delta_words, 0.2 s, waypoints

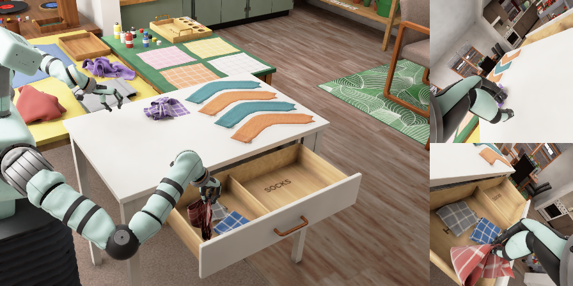R -2 966 1131, -8 100 -6, 83 10 54, 0, tips 14 32 105, 23 41 105, 3 39 105. L -376 892 1600, 25 96 8, -92 26 -30, 23, tips 13 -22 105, 18 -57 105, 3 -57 105. Base. Camera 1853, 1 55 84, 100 -2 0

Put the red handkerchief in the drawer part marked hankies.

R left 5 down 7 near 3 tipnear 1 tipleft 2t501519492i493489495m501494497 L right 0 close 1t500500500i500500500m500499500 B500500500
